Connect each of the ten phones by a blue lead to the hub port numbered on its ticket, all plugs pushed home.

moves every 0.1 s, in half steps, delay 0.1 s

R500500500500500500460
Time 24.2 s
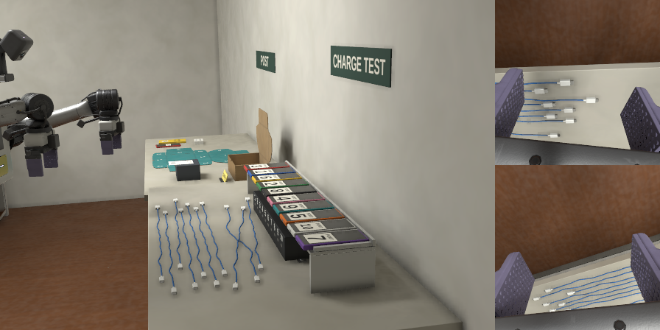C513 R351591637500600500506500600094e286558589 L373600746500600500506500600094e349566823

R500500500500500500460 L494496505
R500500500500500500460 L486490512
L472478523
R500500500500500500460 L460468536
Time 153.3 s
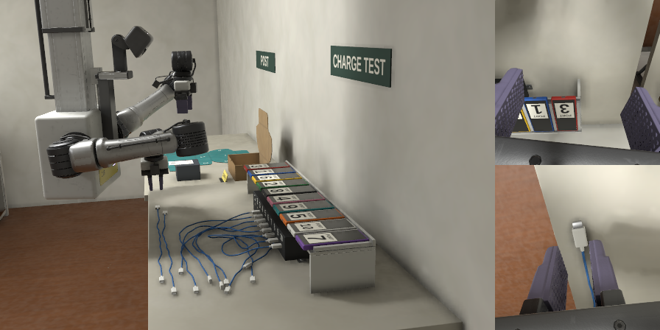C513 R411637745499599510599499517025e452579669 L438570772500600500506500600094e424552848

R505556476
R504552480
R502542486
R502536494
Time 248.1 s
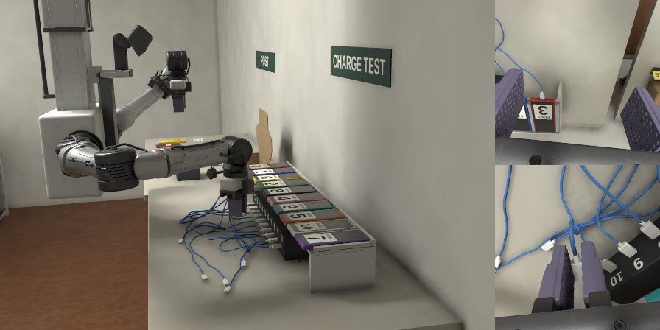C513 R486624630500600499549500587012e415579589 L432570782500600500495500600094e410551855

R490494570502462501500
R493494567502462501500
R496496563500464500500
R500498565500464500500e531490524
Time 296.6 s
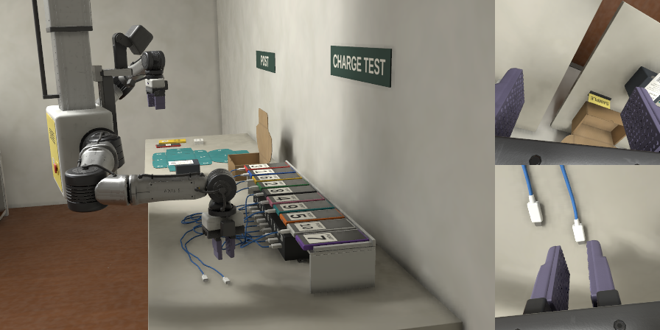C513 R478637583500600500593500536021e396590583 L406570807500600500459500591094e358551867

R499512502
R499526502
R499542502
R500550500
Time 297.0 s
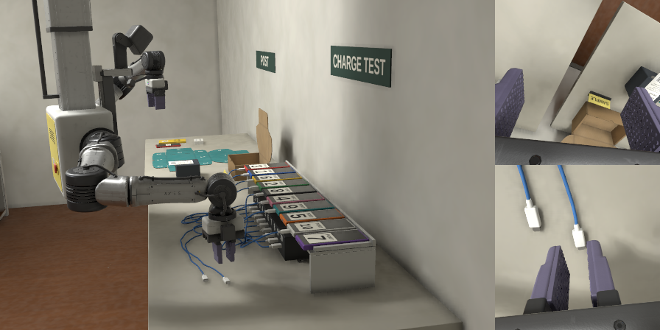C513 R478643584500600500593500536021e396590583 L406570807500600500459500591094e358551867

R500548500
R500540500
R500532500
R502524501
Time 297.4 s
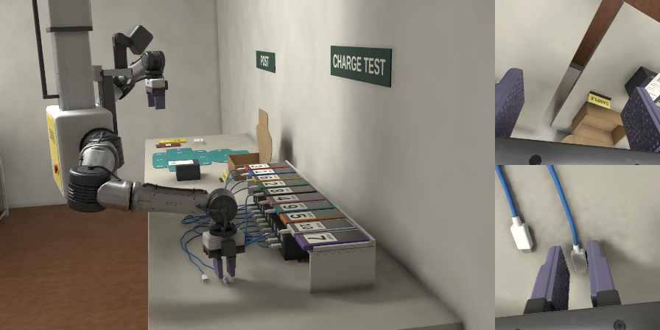C513 R478652584500600500593500536021e398590583 L406570807500600500459500591094e358551867

R500514500
R500504500
hold
R500500500500500500479
hold
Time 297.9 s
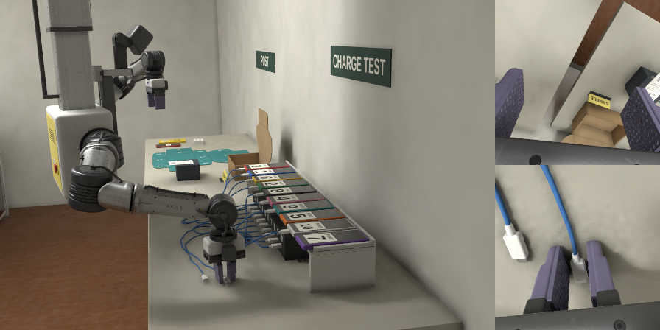C513 R478653584500600500593500536021e398590583 L406570807500600500459500591094e358551867

hold
hold
hold
hold
hold
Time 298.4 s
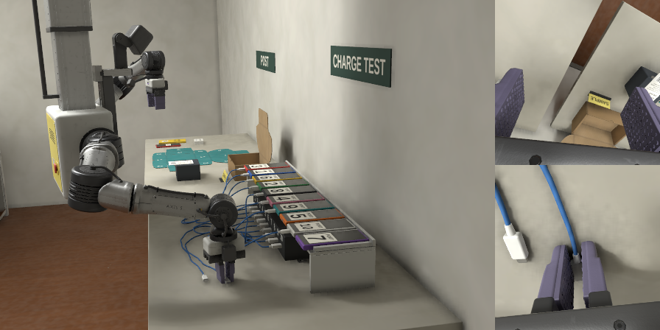C513 R478653584500600500593500536012e398590583 L406570807500600500459500591094e358551867

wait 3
R500486500e492504500
R501474498500498500500e492508500
R503466497500492500500e498500499
R508462494500486500500e500494500
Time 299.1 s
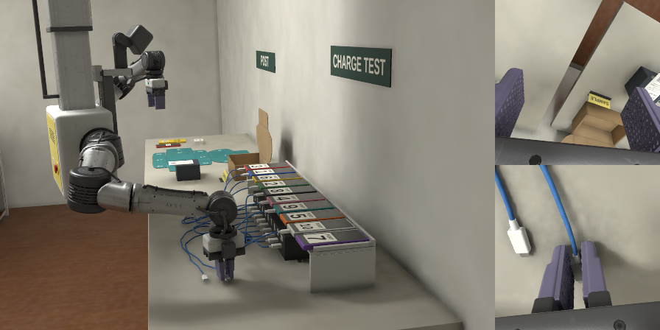C513 R478650584500600500593500537012e397591583 L406570807500600500459500591094e358551867

R515462490500476500500e512500502
R520466489500468500500e514498502
R524470488500464500500
R524472488500464500500
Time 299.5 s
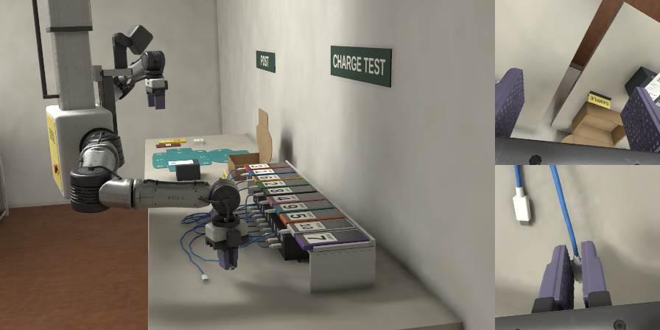C513 R481642582500600500584500554012e400590584 L406570807500600500459500591094e358551867

R525470487500464500500
R525470487500464500500
R525472487500464500500
R524472488500464500500
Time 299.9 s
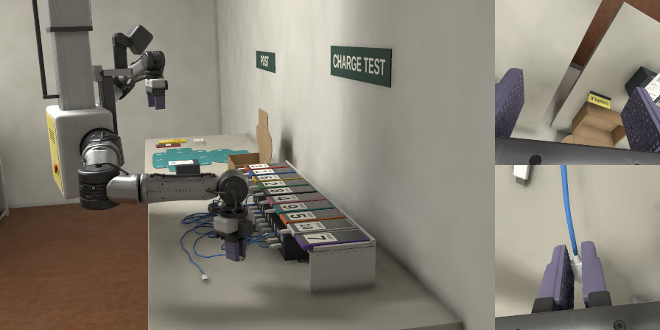C513 R487636579500600500566500575012e406589585 L406570807500600500459500591094e358551867

R523476486498466499500
R523478486498466499500
R524478484500464500500
R526478483500464500500
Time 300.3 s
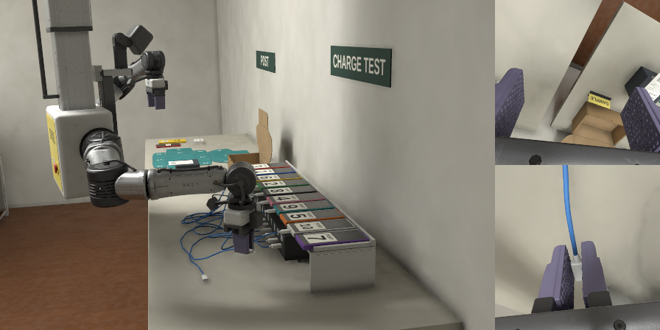C513 R492630576500600500544500590012e412588586 L406570807500600500459500591094e358551867

R530480478500464500500
R532482476500464500500
R533486474500464500500
R531490474498464499500
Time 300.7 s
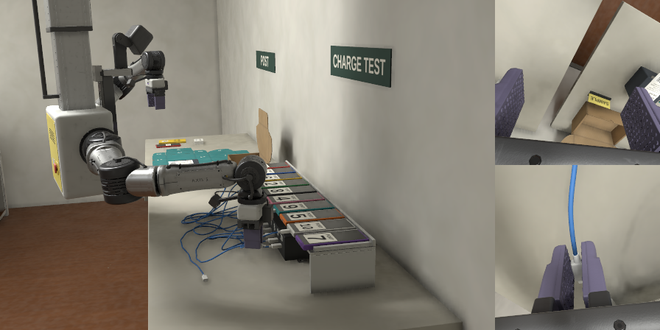C513 R498626571500600501518499598012e420587589 L406570807500600500459500591094e358551867

R531492474498464499500
R530494476498466499500
R528496477500470500500
R525498478500476500500
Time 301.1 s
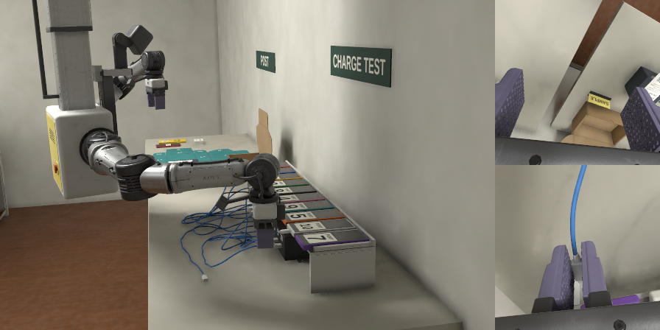C513 R505624565500600500492500600012e429586593 L406570807500600500459500591094e358551867

R525500480
R524502484498496499500
R515502490
hold
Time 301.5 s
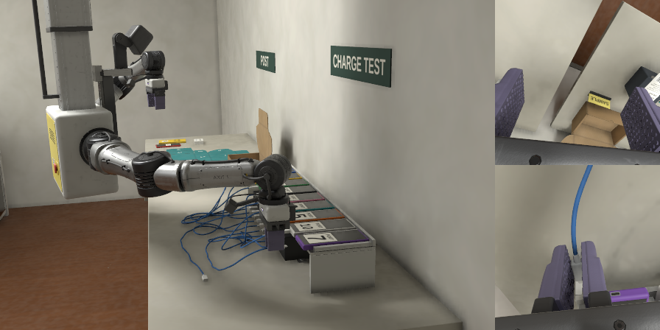C513 R510625561500600500483500599012e437585598 L406570807500600500459500591094e358551867

hold
hold
hold
R504502514
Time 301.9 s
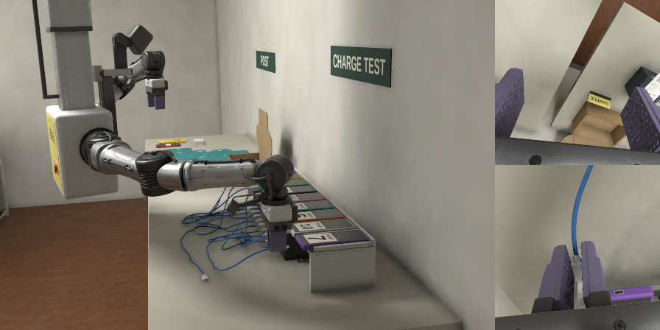C513 R510625561500600500483500599012e437585598 L406570807500600500459500591094e358551867

R510504528
R515508542
R519510547
R523508536
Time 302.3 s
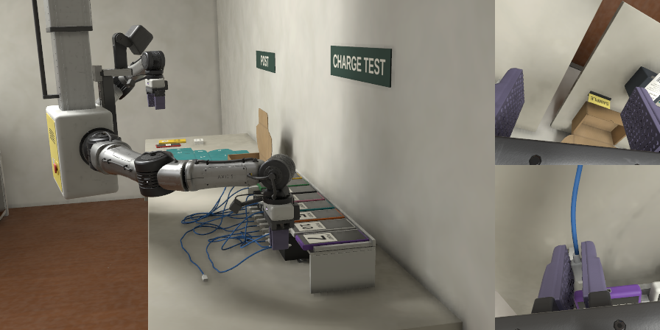C513 R513626568500600499483501599012e437586598 L406570807500600500459500591094e358551867

R525502520
R522500509
R520500504
R518502503
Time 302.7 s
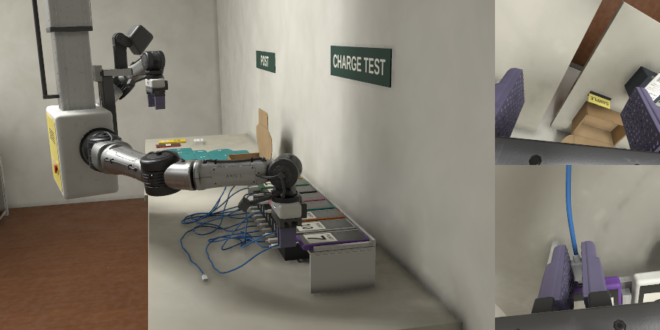C513 R517626572500600500484500599012e441586601 L406570807500600500459500591094e359551867

R522502504501500498500
R527502506
R532502505
hold
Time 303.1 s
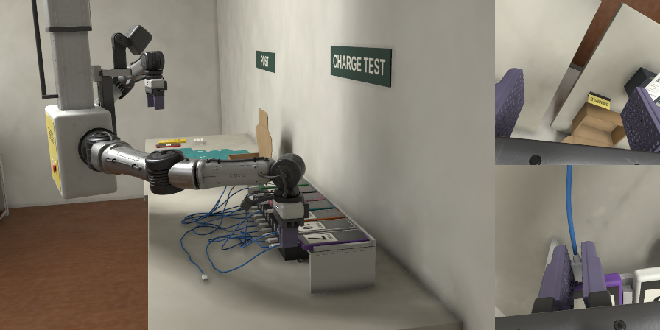C513 R519626572499600501484499599012e445585604 L405570807500600500459500591094e359551867

hold
R512500503
R501500502
R501500502
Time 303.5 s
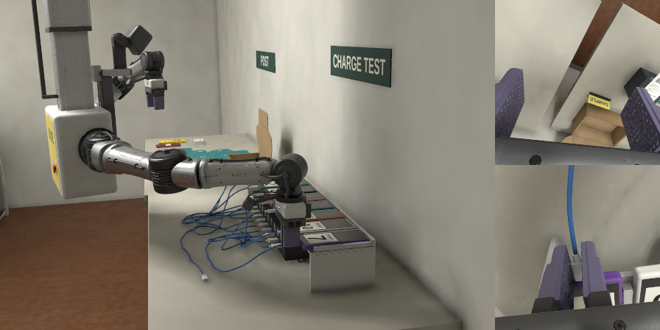C513 R519626572499600500484500599012e443586603 L406570807500600500459500591094e358551867

hold
R503500503
hold
R503500503500500500510
R501500502500500500509
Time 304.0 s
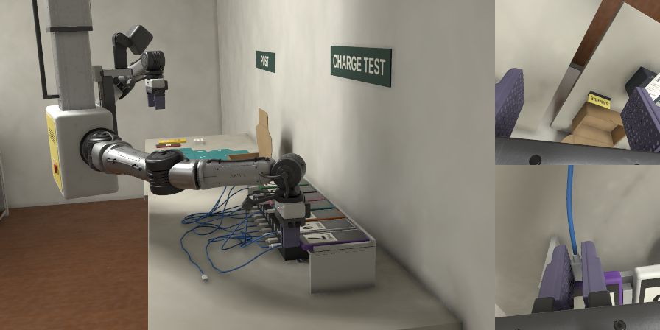C513 R519626572500600500484500599012e443586602 L406570807500600500459500591094e358551867

hold
R502500501
hold
hold
hold
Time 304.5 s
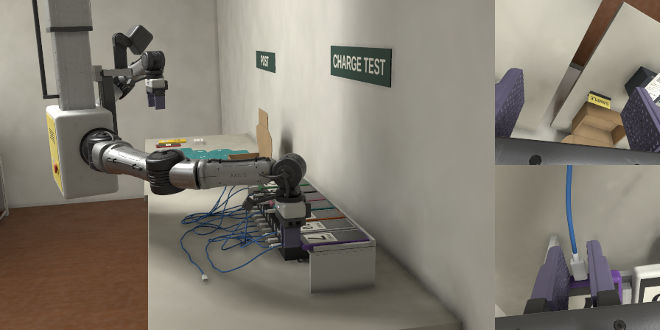C513 R519626572500600500484500599021e443586602 L406570807500600500459500591094e358551867

R498494499500504500500
R496486499500510500500
R490478499500516500500
R485472500500522500500
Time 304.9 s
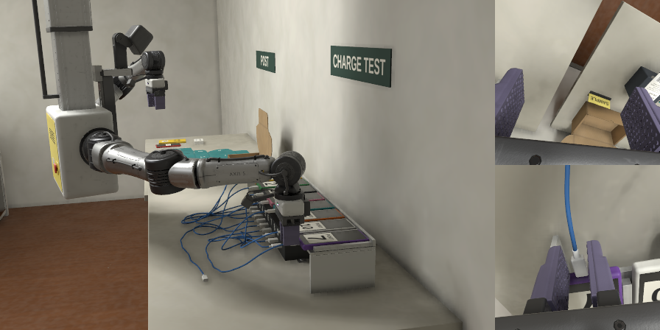C513 R518624572500600500491500600021e442585601 L406570807500600500459500591094e358551867

R477474501500530500500
R469480505500534500500
R460496509500536500500
R454508514500536500500
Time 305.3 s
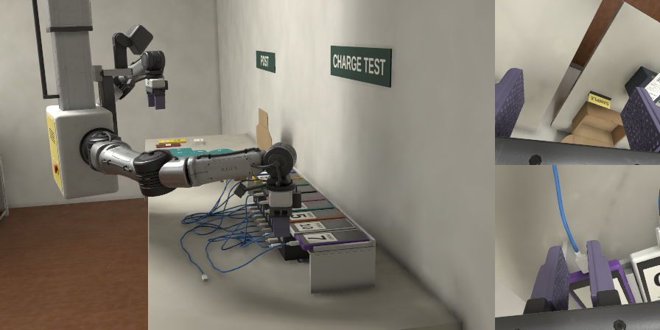C513 R511620573500600500515500599021e433585596 L406570807500600500459500591094e358551867

R452516515502536501500
R451518517502534501500e442510472 Le500500500
R449520516500534500500e441512474
R449520516500536500500e444512479
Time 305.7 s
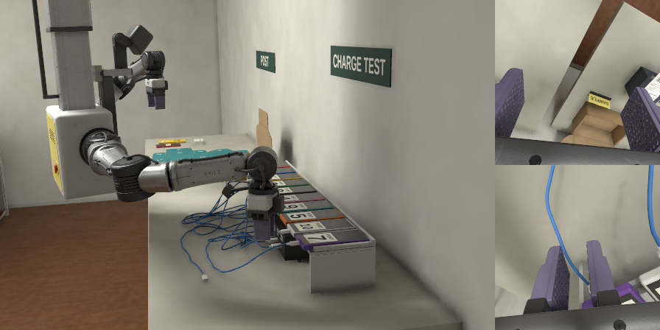C513 R501623577500600499540500591021e420587589 L406570807500600500459500591094e358551867

R449520516502536501500
R451518517502536501500
R450518514500536500500
R450518514500536500500
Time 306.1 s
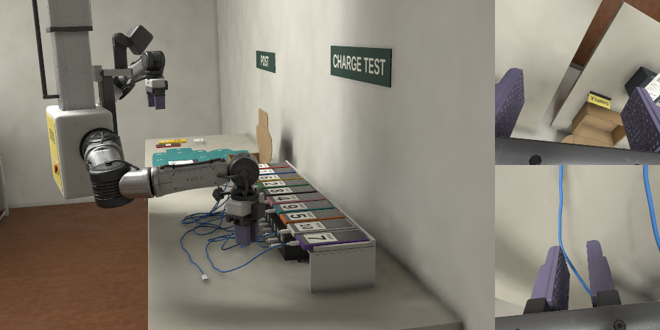C513 R490628580500600500564500577021e408589585 L406570807500600500459500591094e358551867

R451518517502536501500
R451518517502536501500
R451518517500536500500
R449518516500536500500e447512495
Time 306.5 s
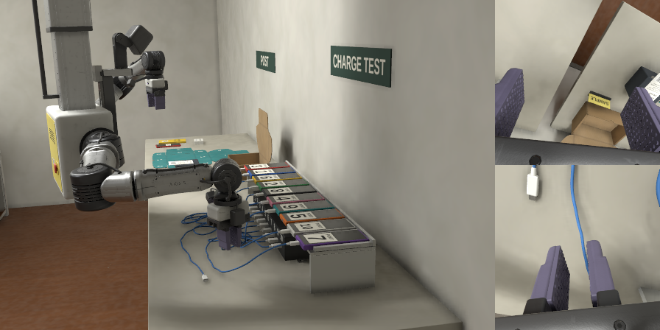C513 R479632584500600500582500557021e397590583 L406570807500600500459500591094e358551867

R449518516500536500500e451514496
R452520515500534500500
R457518512502530501500
R466512511502526501500
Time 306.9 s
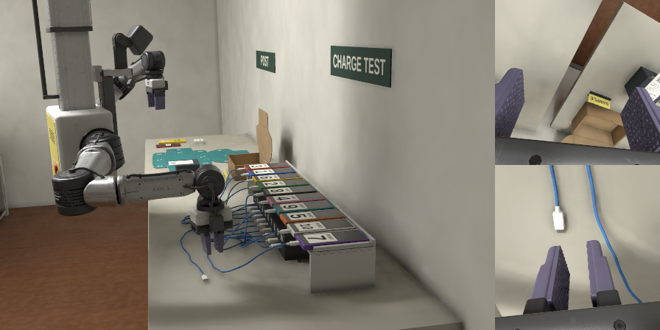C513 R468636587501600500594500534021e387592583 L406570807500600500459500591094e358551867

R474510509500520500500
R484506506500512500500
R491502503500506500500
hold
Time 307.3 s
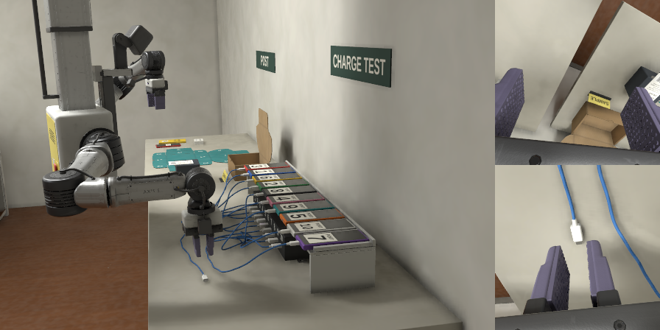C513 R464637589501600500597500524021e383592583 L406570807500600500459500591094e358551867

R500500500
hold
R500502500
R500512500
R500526500
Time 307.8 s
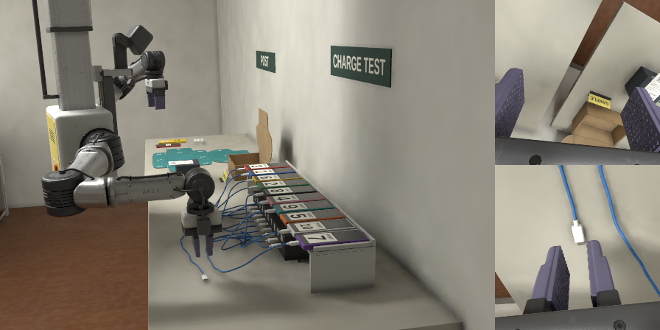C513 R464638588500600500597500524021e382592583 L406570807500600500459500591094e358551867

R500542500e502508501
R500550500e504514501
R500548500
R500540500
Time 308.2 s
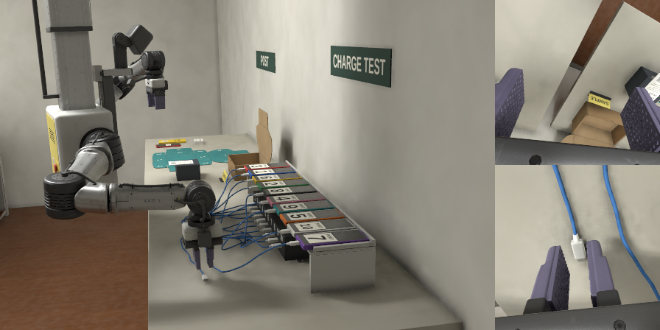C513 R464648589500600500597500524021e383594583 L406570807500600500459500591094e358551867

R501532498
R501524498
R500514500
hold
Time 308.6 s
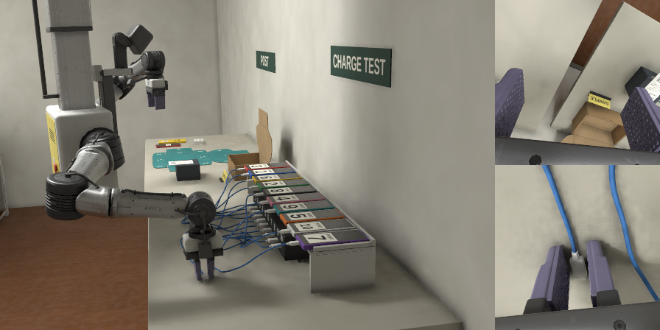C513 R464653588500600500597500524021e384594583 L406570807500600500459500591094e358551867

hold
R500500500500500500479
hold
hold
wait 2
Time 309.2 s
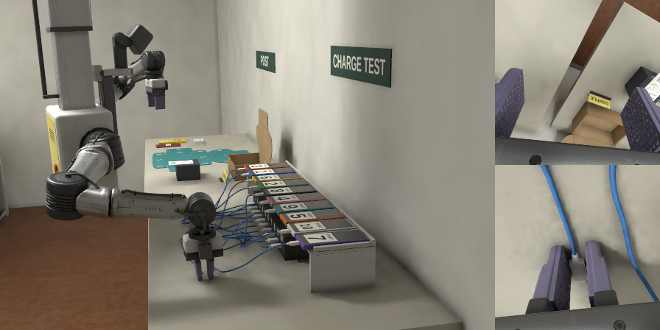C513 R464653588500600500597500524013e384594583 L406570807500600500459500591094e358551867

hold
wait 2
R500484500
R500470500
R504464501500492500500
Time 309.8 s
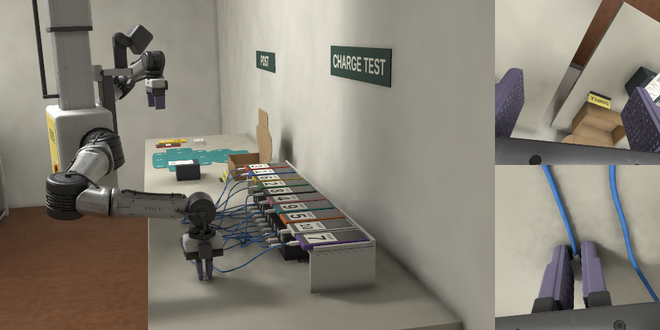C513 R464651588501600500597499524012e383593583 L406570807500600500459500591094e358551867

R511464505499482502500
R521464508499472502500e521500500
R526468510500464500500
R528470510500462500500
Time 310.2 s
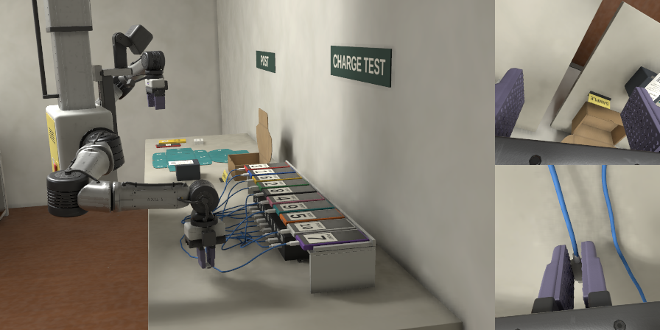C513 R467644590500600500592500539012e387593583 L406570807500600500459500591094e358551867

R528470510500462500500
R531470509500462500500
R530472511500462500500
R528474510500462500500
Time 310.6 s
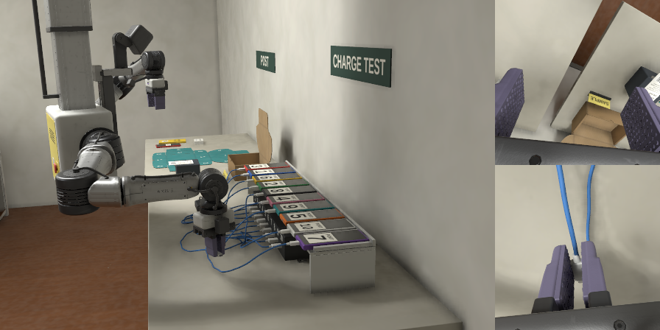C513 R474637592500600500577500564012e393591583 L406570807500600500459500591094e358551867

R526476510500462500500e530500503
R528476510500462500500e528504504
R528476510500462500500
R530478511500462500500
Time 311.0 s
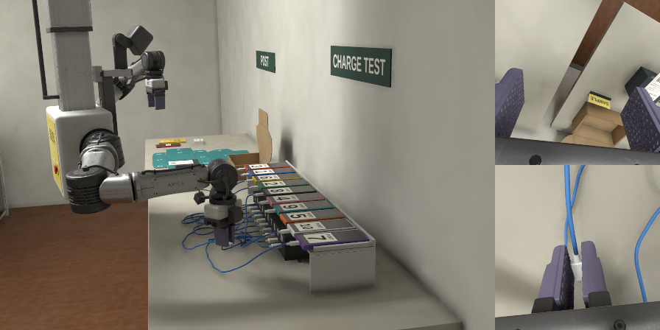C513 R480631594500600500555500583012e400590584 L406569807500600500459500591094e358550867

R530482511500462500500
R533480514500462500500
R539480516500462500500
R540484518500462500500
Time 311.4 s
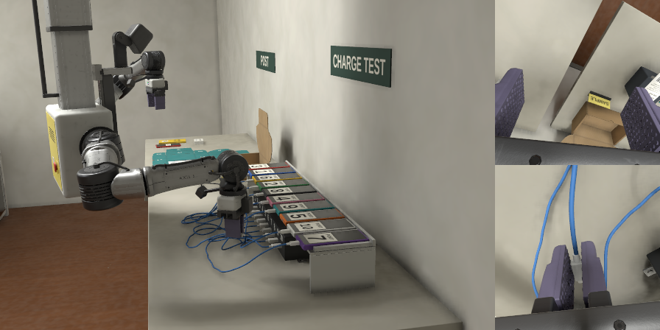C513 R487627597500600500529500596012e408589585 L406570807500600500459500591094e358550868

R540488518500462500500
R539492518500462500500
R537494517500464500500
R531496515501466498500e532502512
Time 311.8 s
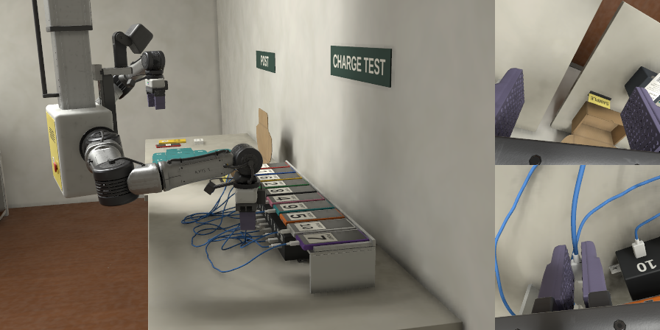C513 R495625601500600500500500600012e416587588 L406570807500600500459500591094e358550868

R528496512501472498500
R526500512498484499500
R528502512
R518502510
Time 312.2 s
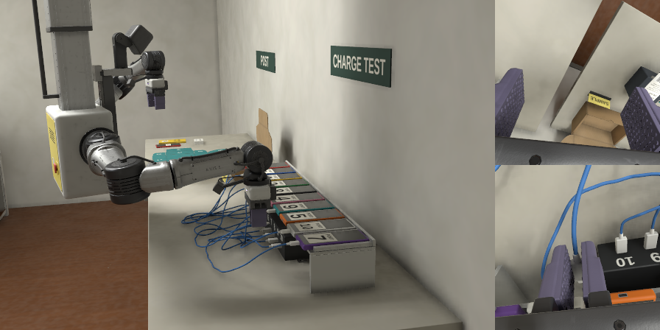C513 R502624604500600500484500599012e422587590 L406570807500600500459500591094e358551867

hold
hold
hold
hold
